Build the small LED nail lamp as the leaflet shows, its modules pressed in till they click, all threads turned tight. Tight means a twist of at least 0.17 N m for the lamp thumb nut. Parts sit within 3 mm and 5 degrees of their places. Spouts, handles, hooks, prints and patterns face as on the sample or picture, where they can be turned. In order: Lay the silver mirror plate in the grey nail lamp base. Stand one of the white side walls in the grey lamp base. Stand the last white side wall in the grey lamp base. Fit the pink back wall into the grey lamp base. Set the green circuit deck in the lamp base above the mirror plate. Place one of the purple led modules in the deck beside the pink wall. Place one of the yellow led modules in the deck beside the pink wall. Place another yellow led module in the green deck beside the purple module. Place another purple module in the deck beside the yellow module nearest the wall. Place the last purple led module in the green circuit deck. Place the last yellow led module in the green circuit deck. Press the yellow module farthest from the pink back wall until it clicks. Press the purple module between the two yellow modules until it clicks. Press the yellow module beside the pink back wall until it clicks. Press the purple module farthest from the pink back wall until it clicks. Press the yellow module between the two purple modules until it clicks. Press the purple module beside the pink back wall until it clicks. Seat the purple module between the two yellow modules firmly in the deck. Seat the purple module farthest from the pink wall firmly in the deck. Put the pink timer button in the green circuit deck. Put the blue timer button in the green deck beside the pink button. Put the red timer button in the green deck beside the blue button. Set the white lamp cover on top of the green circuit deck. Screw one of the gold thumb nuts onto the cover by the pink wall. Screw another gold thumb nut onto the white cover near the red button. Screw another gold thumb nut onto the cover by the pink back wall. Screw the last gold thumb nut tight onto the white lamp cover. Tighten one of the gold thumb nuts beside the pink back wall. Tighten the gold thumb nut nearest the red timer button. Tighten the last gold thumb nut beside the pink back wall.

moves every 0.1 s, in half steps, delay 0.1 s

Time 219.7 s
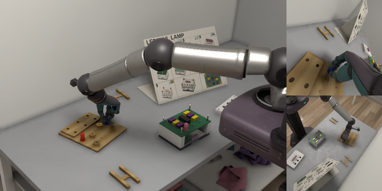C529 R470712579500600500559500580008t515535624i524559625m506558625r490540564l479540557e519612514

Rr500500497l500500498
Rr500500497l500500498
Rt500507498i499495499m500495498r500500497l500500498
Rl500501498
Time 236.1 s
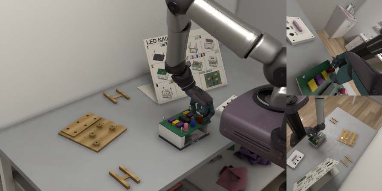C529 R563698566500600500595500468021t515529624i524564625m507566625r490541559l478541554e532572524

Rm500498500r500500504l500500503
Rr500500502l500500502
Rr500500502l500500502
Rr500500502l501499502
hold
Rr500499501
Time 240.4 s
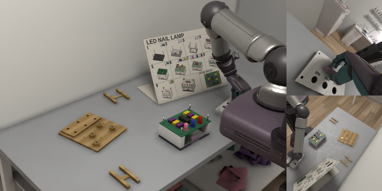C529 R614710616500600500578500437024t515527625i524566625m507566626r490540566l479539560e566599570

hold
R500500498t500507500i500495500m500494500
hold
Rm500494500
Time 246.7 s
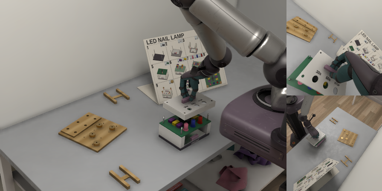C529 R551681574500600500434500575009t514533625i523557625m505556625r490543556l478542550e533563513

R489540467e471542488
R496540482e473546499
R499530494e480538504
R502520498m501487493
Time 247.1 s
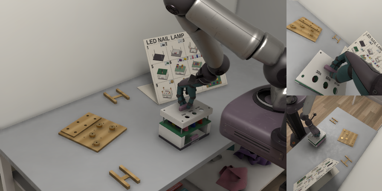C529 R548686568500600500432500573009t514533625i523557625m505556625r490543556l478542550e529568510

hold
hold
hold
hold
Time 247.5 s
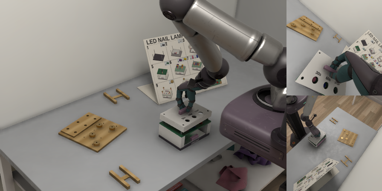C529 R548690567500600500431500573009t514533625i523556625m508556625r490543556l478542550e528571511

hold
hold
R504498501
hold
hold
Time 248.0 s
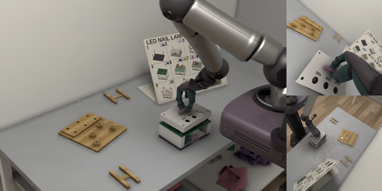C529 R548690567500600500431500573008t514532625i524556625m508556625r490543556l478542550e528572511

hold
hold
R502500502498508498500
R502502502495514497500i499494498m497487493
R502506502
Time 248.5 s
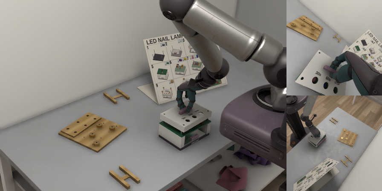C529 R548690567500600500432500573008t514532625i523556625m508556625r490543556l478542550e528571511

R502508502
R502510502
R502512502
R502512500
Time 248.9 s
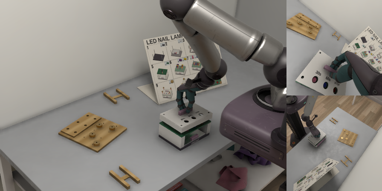C529 R548691567501600498436502577009t514532625i524556625m506556625r490543556l478542550e528571511

R502498500
hold
Rt502521493
R504498499
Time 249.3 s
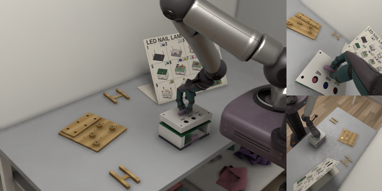C529 R548691568501600498436502577008t514532625i524556625m506556625r490543556l478542550e528571511

hold
hold
hold
hold
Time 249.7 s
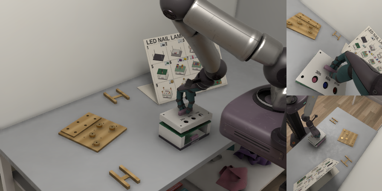C529 R548691568502600498436502577009t514532625i524556625m506556625r490543556l478542550e528571511

R502500500500496500500
R502500500500494500500
R502500500500492500500
R502500500500492500500
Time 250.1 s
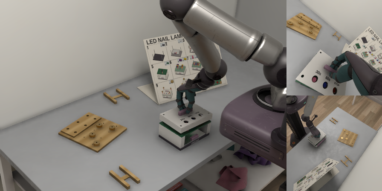C529 R548691567502600498435502576009t514532625i524556625m506556625r490543556l478542550e528571512

hold
hold
R502500500500502502500
R502500500500504502500
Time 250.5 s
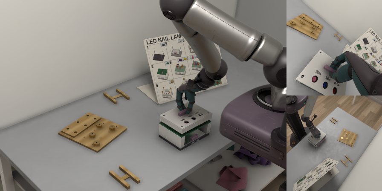C529 R548692567502600498432503574009t514532625i524556625m506556625r490543556l478542550e528572512

R504502499
R502502500
R502502500500502500500
hold
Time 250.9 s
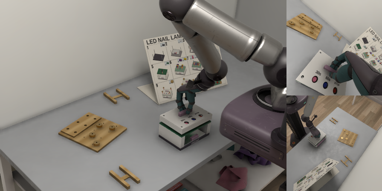C529 R548692567501600498434502575009t514532625i524556625m506556625r490543556l478542550e528572512

hold
hold
R502500502
R504504501498500500500
R504510501
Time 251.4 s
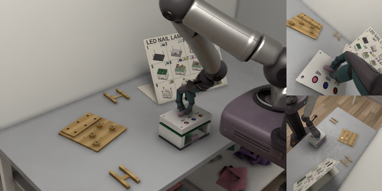C529 R548692567501600498434502575009t514532625i524556625m506556625r490543556l478542550e527573512

R504512499498498500500
R502510500
R502506500
hold
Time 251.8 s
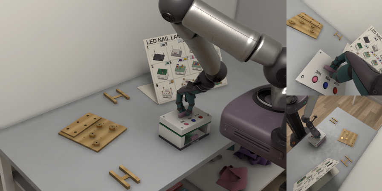C529 R548694567501600497433503575009t514532625i524556625m506556625r490543556l478542550e527574514

hold
R502498500
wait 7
R504500501
hold
R506500501500498500500
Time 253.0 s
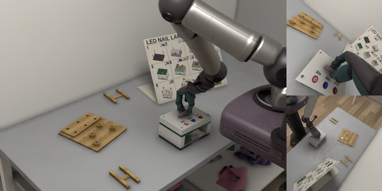C529 R548694567501600497433503574009t514532625i524556625m506556625r490543556l478542550e527574514

hold
hold
hold
R502500502
R502500500500502500500
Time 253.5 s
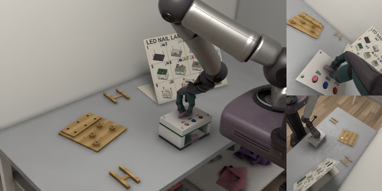C529 R548694567501600497433503574009t514532625i524556625m506556625r490543556l478542550e527574514

R502502500
R502502500
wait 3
R500500500
R500500500500502498500
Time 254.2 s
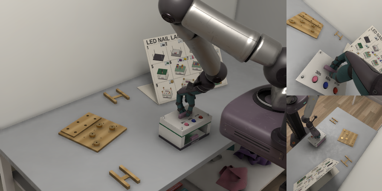C529 R548695567501600497433503574009t514532625i524556625m506556625r490543556l478542550e527575514

hold
hold
hold
hold
Rt500511497i500497499m499493497
